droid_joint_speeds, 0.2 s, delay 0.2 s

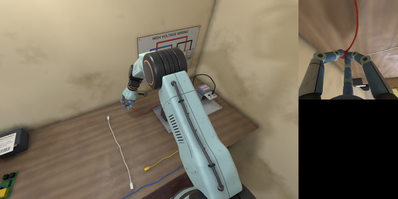R joints 11 47 77 25 50 -152, 604 -40 92, 10 29 -95, -59 79 18, 4, tips 0 -20 145, 3 2 146, -7 2 147. Torso joints 289. Base. Head -33 45. Camera 39 165 742, 59 -39 -71, -55 -83 0

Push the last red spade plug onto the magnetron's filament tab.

[0.24, -0.12, 0.18, 0.31, 0.02, 0.26, 0.76, 0.000, 0.000, 0.000, 0.000, 0.000, 0.000, 0.000, 0.000, 0.000, 0.000, 0.000, 0.000, 0.00, 0.00, 0.00]
